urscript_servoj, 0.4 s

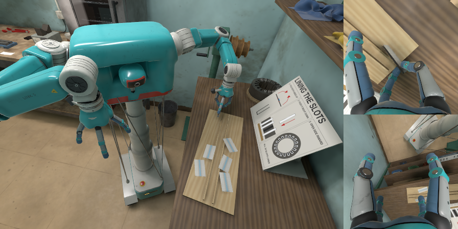R joints 84 43 -53 107 97 -107 -8, 401 -124 1185, 0 0 -100, 0 100 0, 126, tips 0 -73 123, 72 0 123, 0 72 123, -72 0 123. L joints -53 68 30 135 -107 73 -115, 173 479 964, 11 -10 -99, -66 -75 0, 5, tips 0 10 123, 90 0 113, 0 -9 122, -91 0 113. Torso joints 557. Base. Camera 767 -35 1605, -66 24 -71, 31 95 3
servoj([1.4592, 0.7465, -0.9275, 1.8607, 1.6961, -1.8746, -0.1446]) # right
rq_move(0) # right
set_thumb([0.000, -0.073, 0.123]) # right
set_index([0.072, 0.000, 0.123]) # right
set_middle([0.000, 0.072, 0.123]) # right
set_ring([-0.072, 0.000, 0.123]) # right
servoj([-0.9273, 1.1829, 0.5155, 2.3585, -1.8672, 1.2739, -2.0039]) # left
rq_move(245) # left
set_thumb([0.000, 0.010, 0.123]) # left
set_index([0.090, 0.000, 0.113]) # left
set_middle([0.000, -0.009, 0.122]) # left
set_ring([-0.091, 0.000, 0.113]) # left
set_torso([0.557])
set_base([0.000, 0.000, 0.0000])

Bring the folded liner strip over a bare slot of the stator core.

servoj([1.4575, 0.7462, -0.9286, 1.8612, 1.6944, -1.8733, -0.1451]) # right
servoj([-0.8836, 1.1464, 0.6526, 2.3486, -1.8184, 1.5055, -2.0443]) # left
rq_move(243) # left
set_thumb([0.000, 0.009, 0.122]) # left
set_index([0.093, 0.000, 0.111]) # left
set_middle([0.000, -0.009, 0.123]) # left
set_ring([-0.094, 0.000, 0.110]) # left
